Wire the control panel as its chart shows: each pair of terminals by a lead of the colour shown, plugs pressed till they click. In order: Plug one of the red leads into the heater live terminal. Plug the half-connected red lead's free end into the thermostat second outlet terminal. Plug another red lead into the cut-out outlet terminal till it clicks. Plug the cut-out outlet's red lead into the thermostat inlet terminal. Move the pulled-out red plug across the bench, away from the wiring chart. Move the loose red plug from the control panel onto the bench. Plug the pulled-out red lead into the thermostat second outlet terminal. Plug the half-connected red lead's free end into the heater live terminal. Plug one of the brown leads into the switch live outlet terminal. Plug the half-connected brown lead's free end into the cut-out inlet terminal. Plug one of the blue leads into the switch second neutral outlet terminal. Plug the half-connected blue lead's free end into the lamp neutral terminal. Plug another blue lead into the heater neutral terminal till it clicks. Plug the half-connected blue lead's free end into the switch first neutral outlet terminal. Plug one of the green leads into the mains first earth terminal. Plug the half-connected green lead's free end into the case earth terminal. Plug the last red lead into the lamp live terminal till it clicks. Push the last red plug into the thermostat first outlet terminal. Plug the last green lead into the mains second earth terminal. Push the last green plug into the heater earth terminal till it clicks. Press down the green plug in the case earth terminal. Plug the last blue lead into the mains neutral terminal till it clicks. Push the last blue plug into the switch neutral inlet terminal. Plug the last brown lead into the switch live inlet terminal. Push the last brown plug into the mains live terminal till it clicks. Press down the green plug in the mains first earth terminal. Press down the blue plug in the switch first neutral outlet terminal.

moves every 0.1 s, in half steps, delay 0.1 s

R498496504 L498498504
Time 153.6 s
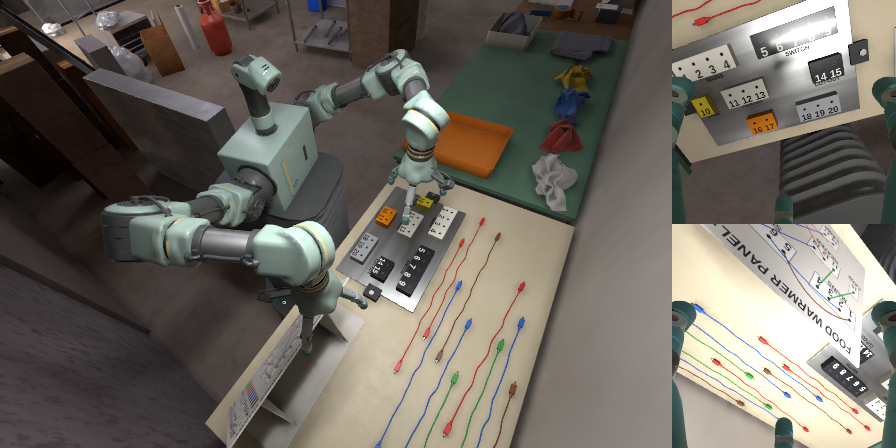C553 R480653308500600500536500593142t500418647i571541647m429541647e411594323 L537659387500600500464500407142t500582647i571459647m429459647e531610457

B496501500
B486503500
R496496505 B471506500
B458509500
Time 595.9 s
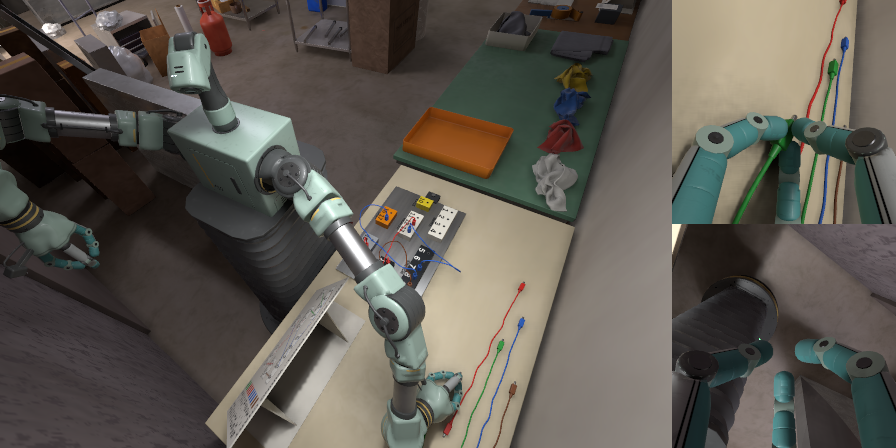C553 R344639337500600500414500551023t500481646i517509647m483510647e305581397 L558734288569552550542415531010t500516646i512501643m489499643e518653308

L498406504
L498388504
L500380504
L500382504
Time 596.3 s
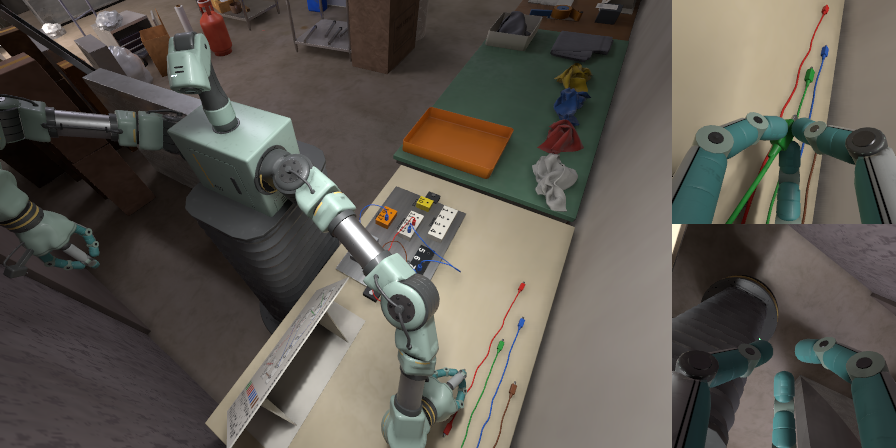C553 R344639338500600500414500551023t500481646i517509647m483510647e305581397 L558721288569552550542415531010t500516646i512501643m489499643e525643311

L500394504
L498408504
L498428504502500498500
L500446504
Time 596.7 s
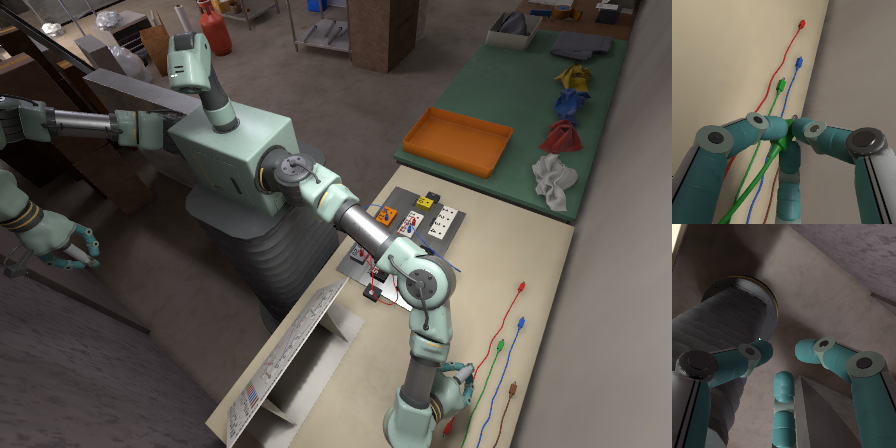C553 R344639338500600500414500551023t500481646i517509647m483510647e305581397 L558704288569553550543415531010t500516646i512501643m489499643e532633316

L500466504
hold
hold
hold
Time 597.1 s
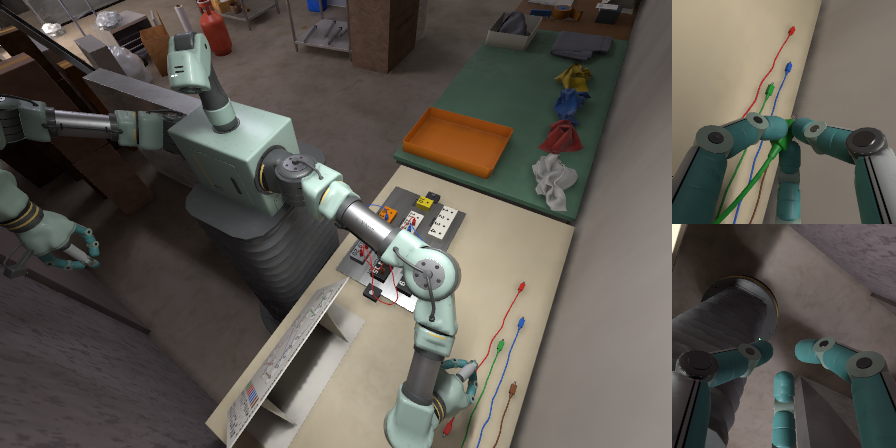C553 R344639337500600500414500551023t500481646i517509647m483510647e305581397 L558698288569552550542415531010t500516646i512501643m489499643e534631318

hold
hold
hold
B499500502
B494499510
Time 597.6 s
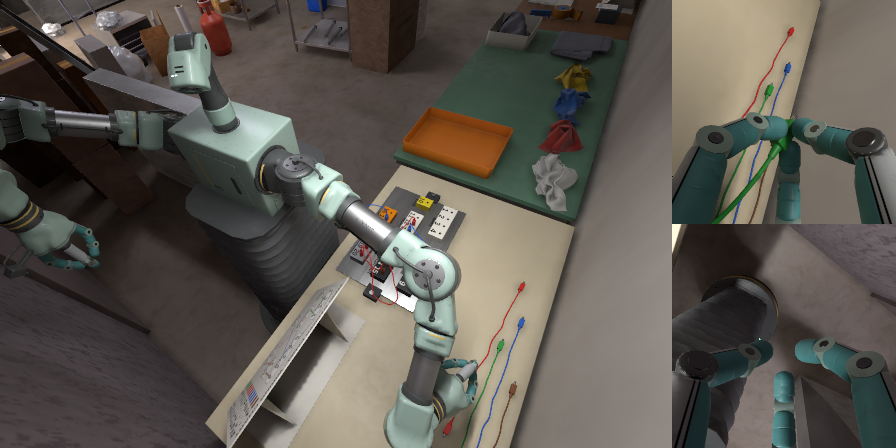C553 R344639338500600500414500551023t500481646i517509647m483510647e305581397 L558698288569552550542414530010t500516646i512501643m489499643e534631318

B488498521
B481497533
B475496544
B469494554
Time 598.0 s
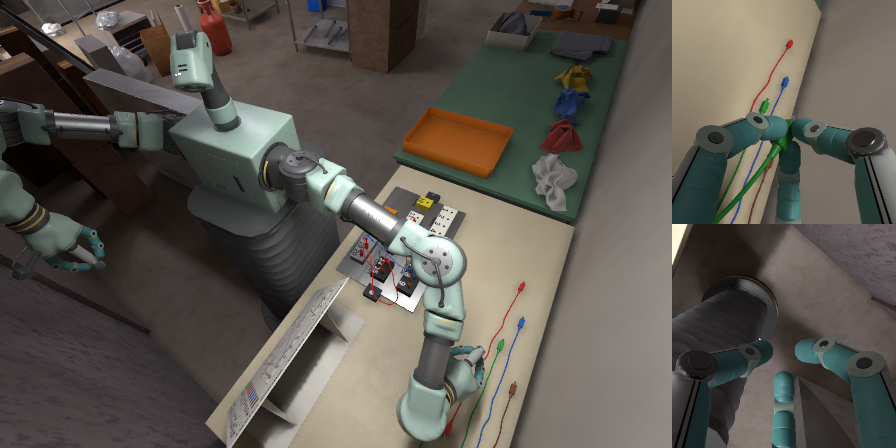C553 R350639337500600500411500546023t500481646i517509647m483510647e308580395 L566698299567551554540414532010t500516646i512501643m489499643e540631328

B464493563
B460492570
B457491576
B455490581
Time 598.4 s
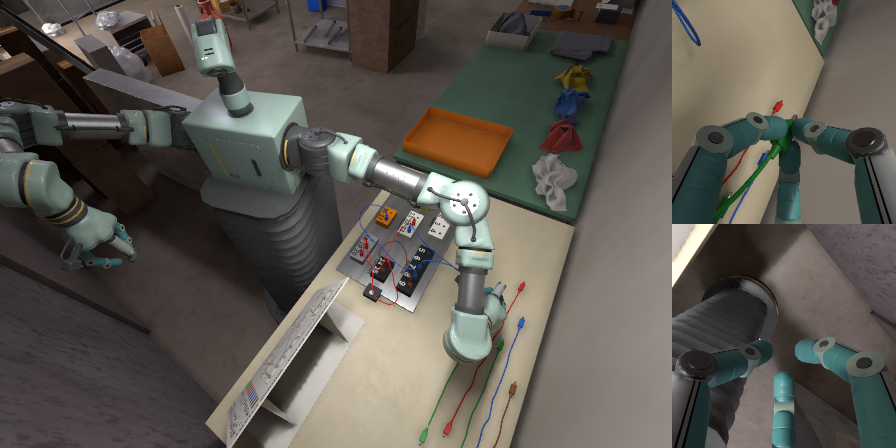C553 R372639340500600500404500528023t500481646i517509647m483510647e321580387 L592698346555552566533414540010t500516646i512501643m489499643e563631374

B453490584
L497494503 B453490584
B453490583
B455490580
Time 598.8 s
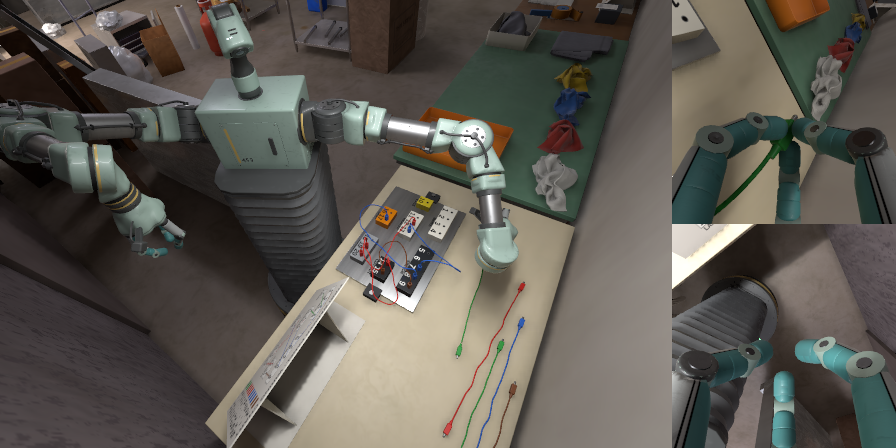C553 R394639347500600500400500507023t500481646i517509647m483510647e332581383 L608698398540552576524414546010t500516646i512501643m489499643e572631413

B457491576
B460492570
B464493563
B470494554
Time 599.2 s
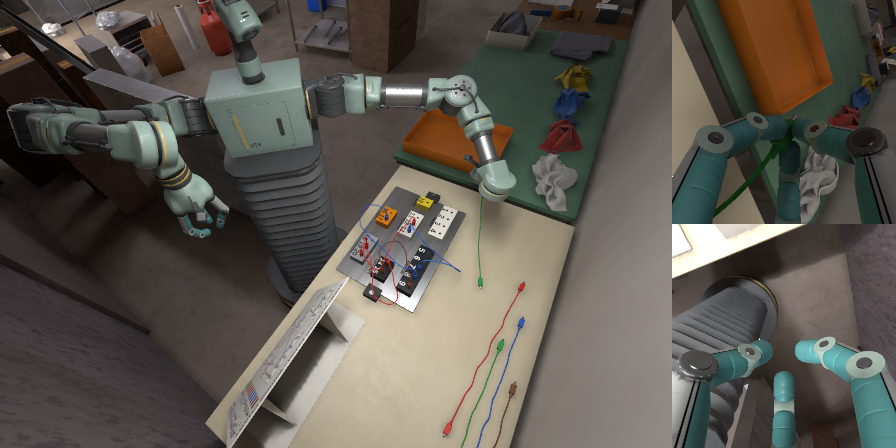C553 R417639361500600500401500483023t500481646i517509647m483510647e350581381 L612698461521552583512414550010t500516646i512501643m489499643e574631472

B476496544
B481497533
B488498521
B494499510
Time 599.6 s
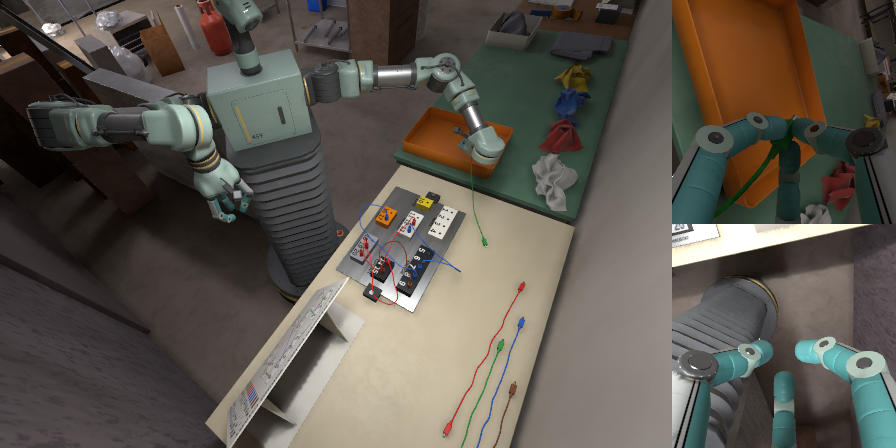C553 R427639370500600500404500472023t500481646i517509647m483510647e357581381 L609698492511552585506414551010t500516646i512501643m489499643e570631494

hold
hold
hold
hold
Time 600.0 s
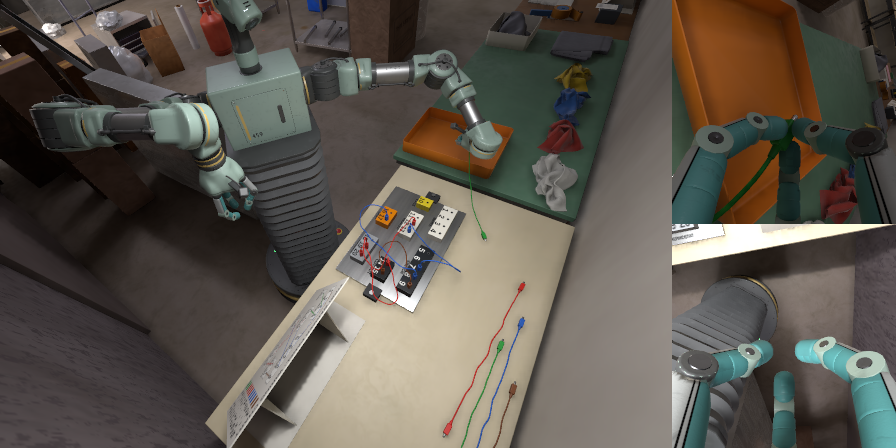C553 R427639370500600500404500471023t500481646i517509647m483510647e357581381 L608698494510552585506414551010t500516646i512501643m489499643e570631496

hold
L494492487
L491488463
L489482430
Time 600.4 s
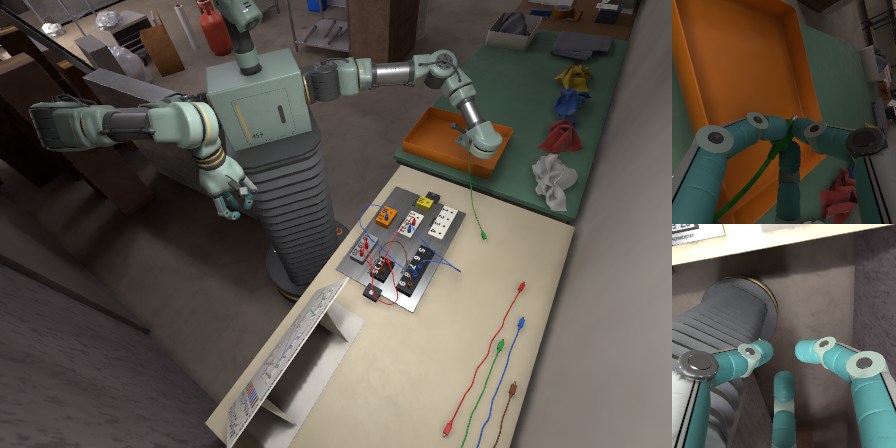C553 R427639370500600500404500471023t500481646i517509647m483510647e357581381 L608698494510552585506414551010t500516646i512501643m489499643e570631494

L485478407e501486411
L477478387500502500500e497480394
L471478376497506500500e488478390
L470482393490518501500e492478430
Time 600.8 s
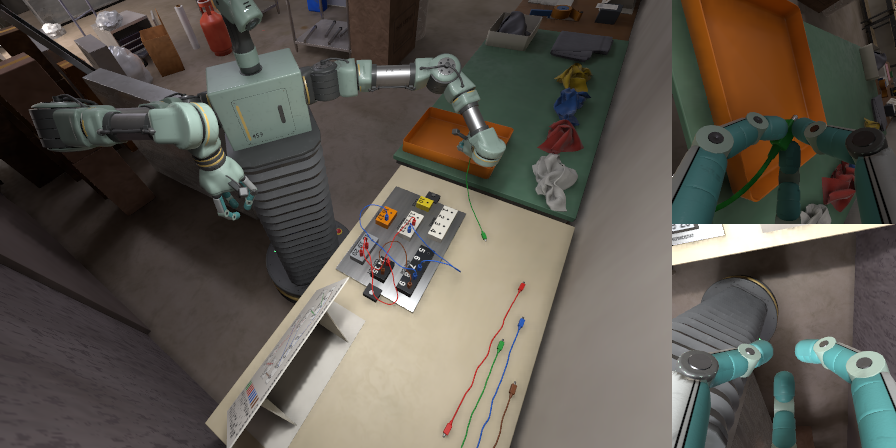C553 R427639370500600500404500471023t500481646i517509647m483510647e357581381 L606695479510552585506414551010t500516646i512501643m489499643e570628480

L470486417481530503500
L472490444476540506500
L474492456474544507500
L476492460471544510500
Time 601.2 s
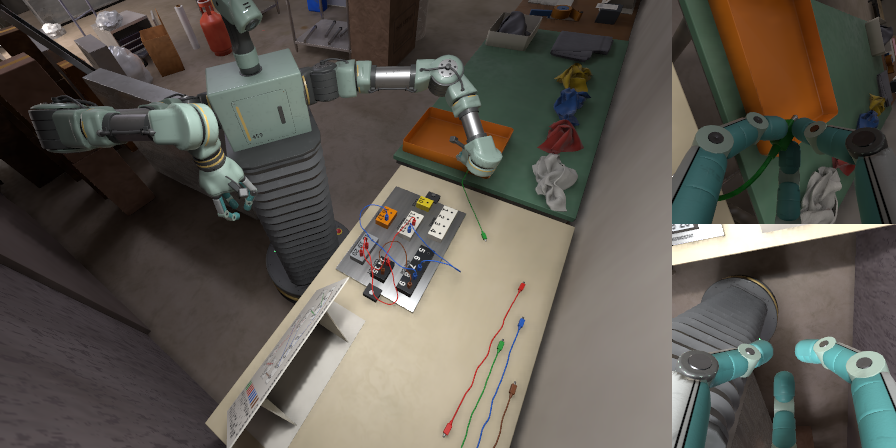C553 R427639370500600500404500471023t500481646i517509647m483510647e357581381 L603694466520558579514418556010t500516646i512501643m489499643e570626478

L476494457471542512500
L475494453471540515500
L473496452469538517500
L472494450469538519500
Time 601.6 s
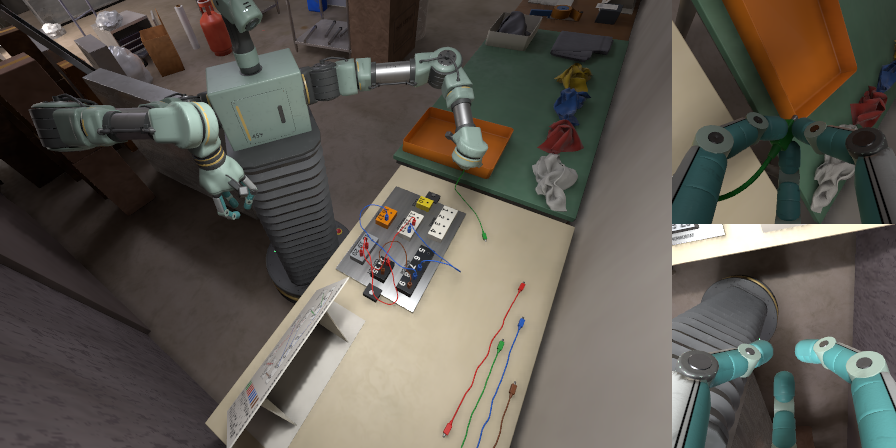C553 R427639370500600500404500471023t500481646i517509647m483510647e357581381 L600694459533570563533429562010t500516646i512501643m489499643e570625486

L469496450466536522500
R497498503 L468496448466534525500
L468498446466530528500
L468498443468528531500
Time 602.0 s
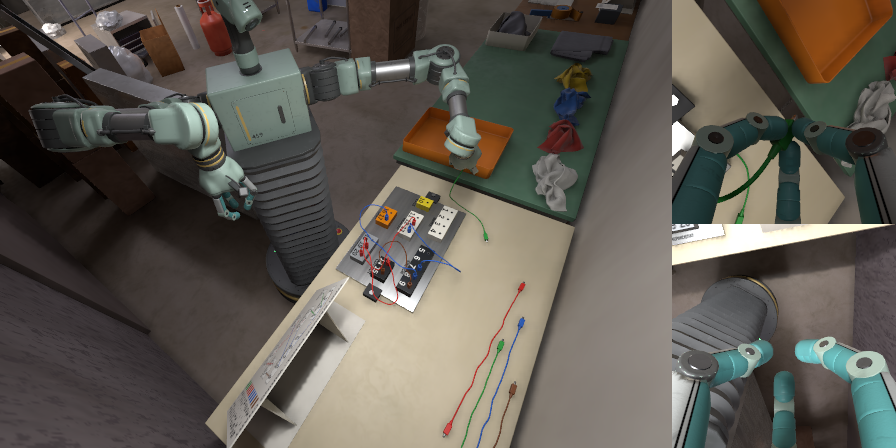C553 R427639370500600500404500471023t500481646i517509647m483510647e357581381 L595694449534585540555448565010t500516646i512501643m489499643e570626494

L467498441467526532500
L467498438468526533500
L466498437467524535500
L466498437468522536500
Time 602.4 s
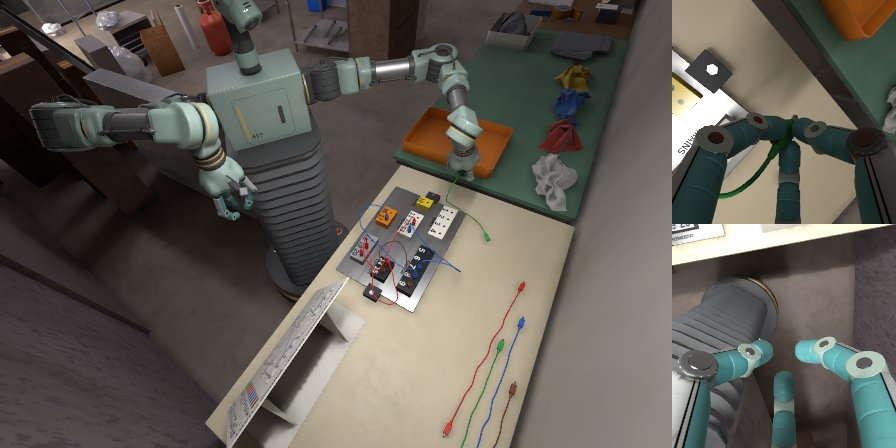C553 R427639370500600500404500471023t500481646i517509647m483510647e357581381 L590695440525594522570467563010t500516646i512501643m489499643e570626496

L466500437468520539500
L466502434469518541500
L467506433470518542500
L466510431472516541500
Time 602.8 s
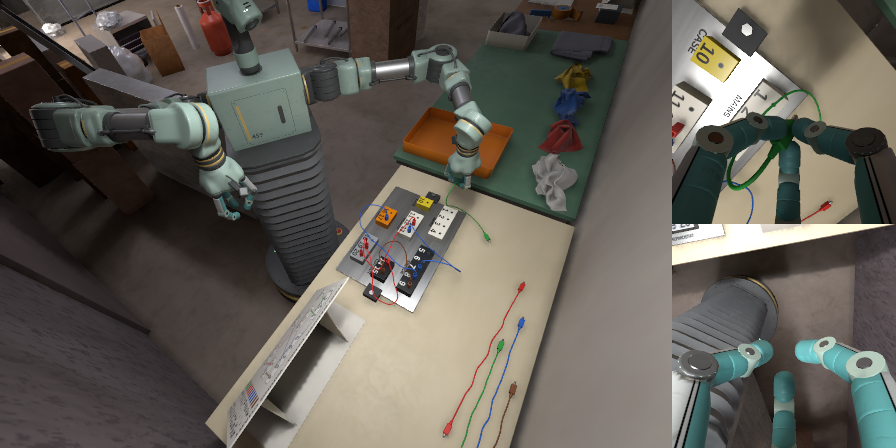C553 R427639370500600500404500471023t500481646i517509647m483510647e357581381 L585696429506600504581493558010t500516646i512501643m489499643e570626496

L466516434473516542500
L468524437472514544500
L471536443473512545500
L477550453473510545500
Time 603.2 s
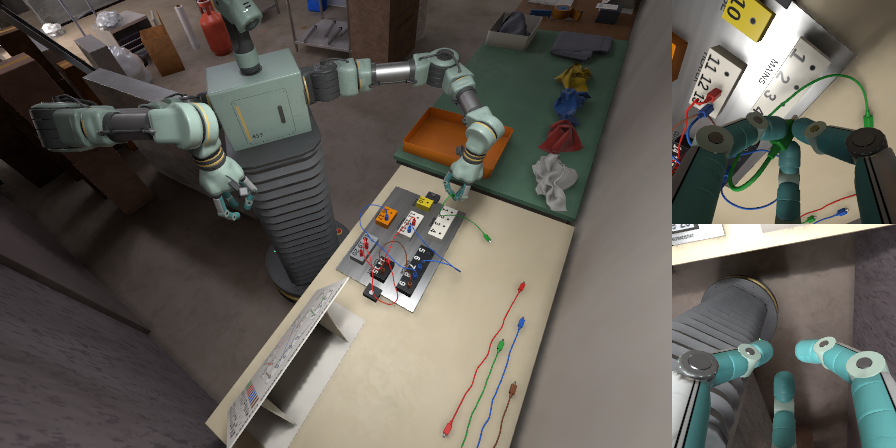C553 R427639370500600500404500471023t500481646i517509647m483510647e357581381 L579699417479597489584524548010t500516646i512501643m489499643e570629489

L484564466475510544500
L490576482479508534500
L493578493484506525500
L496570498
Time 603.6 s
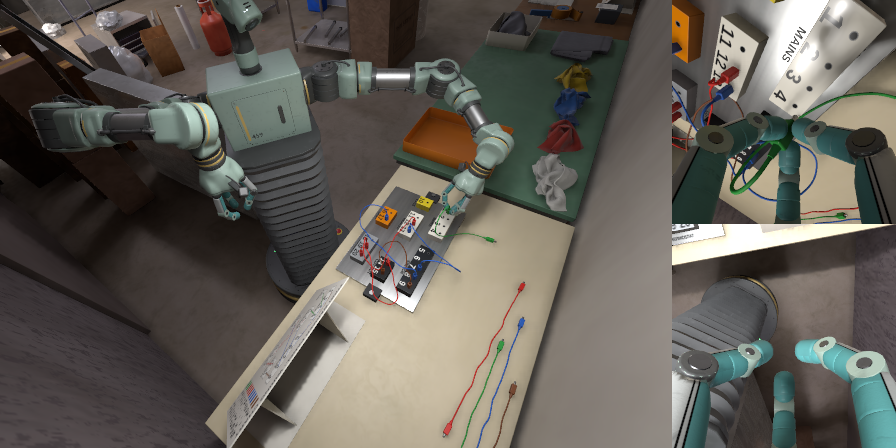C553 R427639370500600500404500471023t500481646i517509647m483510647e357581381 L576707411459589480579546540010t500516646i512501643m489499643e570633484

L497554503
L497532503
L497514503
hold
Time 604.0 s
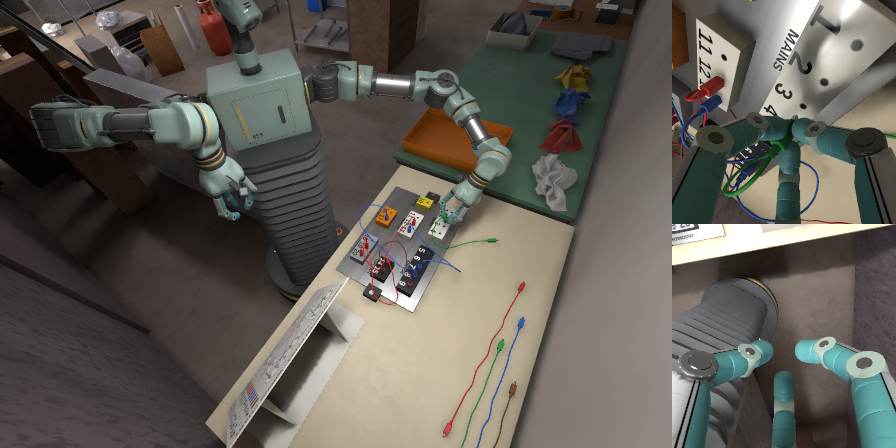C553 R427639370500600500404500471023t500481646i517509647m483510647e357581381 L576718411454586477577552537010t500516646i512501643m489499643e569638480

hold
hold
hold
hold
